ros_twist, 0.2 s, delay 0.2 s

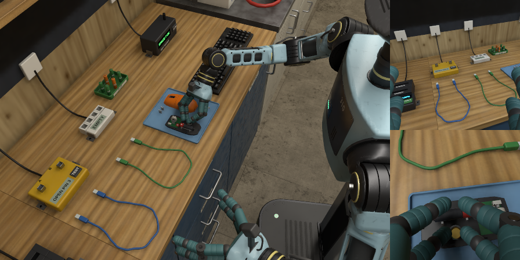R 525 -151 46, 32 63 -70, 90 -43 3, 6, tips 19 -11 131, 19 11 131, -19 13 132, -19 -11 131. L 407 334 318, 84 -51 -18, -53 -84 -9, 112, tips 19 66 131, 19 -66 131, -19 -66 131, -19 66 131. Base. Camera 361 608 960, 12 -61 -78, -99 -14 -4

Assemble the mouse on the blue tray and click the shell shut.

right_twist: {linear: {x: 0.005, y: 0.011, z: 0.006}, angular: {x: -0.45, y: 0.24, z: 0.21}}
right_gripper: {position: 0.006}
right_thumb: {thumb_x: 0.000, thumb_y: 0.000, thumb_z: 0.000}
right_index: {index_x: 0.000, index_y: 0.000, index_z: 0.000}
right_middle: {middle_x: 0.000, middle_y: 0.000, middle_z: 0.000}
right_ring: {ring_x: 0.000, ring_y: 0.000, ring_z: 0.000}
left_twist: {linear: {x: 0.000, y: 0.000, z: 0.000}, angular: {x: 0.00, y: 0.00, z: 0.00}}
left_gripper: {position: 0.112}
left_thumb: {thumb_x: 0.000, thumb_y: 0.000, thumb_z: 0.000}
left_index: {index_x: 0.000, index_y: 0.000, index_z: 0.000}
left_middle: {middle_x: 0.000, middle_y: 0.000, middle_z: 0.000}
left_ring: {ring_x: 0.000, ring_y: 0.000, ring_z: 0.000}
cmd_vel: {linear: {x: 0.000, y: 0.000}, angular: {z: 0.00}}
